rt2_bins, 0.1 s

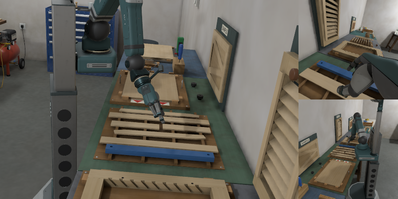R 248 -470 118, 51 -16 -85, -30 -95 0, 34, tips 15 13 124, 16 81 125, 6 44 74. Base. Camera -157 -1546 643, 29 88 -37, 96 -27 8

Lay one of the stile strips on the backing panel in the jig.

0 127 128 126 128 128 128 165 128 128 128 128 128 128 128 128 128 128 128 128
